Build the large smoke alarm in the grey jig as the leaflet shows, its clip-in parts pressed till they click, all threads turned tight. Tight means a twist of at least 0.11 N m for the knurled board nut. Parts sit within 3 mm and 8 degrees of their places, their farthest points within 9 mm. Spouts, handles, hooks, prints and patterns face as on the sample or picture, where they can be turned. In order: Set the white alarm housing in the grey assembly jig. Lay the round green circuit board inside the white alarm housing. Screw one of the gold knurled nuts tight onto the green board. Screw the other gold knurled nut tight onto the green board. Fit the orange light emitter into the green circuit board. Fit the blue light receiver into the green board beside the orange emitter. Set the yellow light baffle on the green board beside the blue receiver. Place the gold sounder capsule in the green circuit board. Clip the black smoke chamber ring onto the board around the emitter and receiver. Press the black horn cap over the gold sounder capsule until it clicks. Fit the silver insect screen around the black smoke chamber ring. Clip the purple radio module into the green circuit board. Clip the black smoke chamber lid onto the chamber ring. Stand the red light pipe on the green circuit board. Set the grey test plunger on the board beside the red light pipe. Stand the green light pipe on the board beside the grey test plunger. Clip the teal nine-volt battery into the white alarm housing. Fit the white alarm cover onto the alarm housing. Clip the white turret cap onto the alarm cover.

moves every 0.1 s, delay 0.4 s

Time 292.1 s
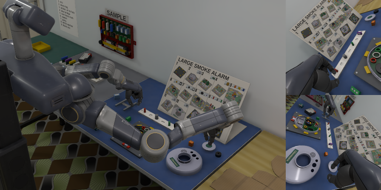C532 R564740547500600500471500596007t515531625i516562625m506544574r490540566l479539560e507701490 L489748626506600502405507469005t515468624i516439626m506457575r490460566l479461560e390722648

L469492518500501501500t500503500i499496500
L461497524t500512500i499488500e462506507
L457501526t500520500i499480500e457507505
L456502526499501501500t500519500i500481500e455508501
L457503526e456508497
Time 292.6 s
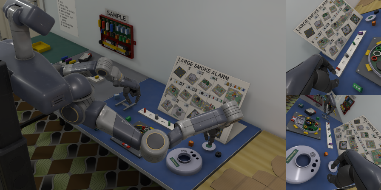C532 R564740547500600500471500596007t515531625i516562625m506544574r490540566l479539560e507701490 L484745629507600502405507469005t515468624i516439626m506457575r490460566l479461560e387722650

L457503526e457507493
L457504526500501502500e458506491
L457503527e460503489
L457503526e462503487
L457504526499500501500e464503485
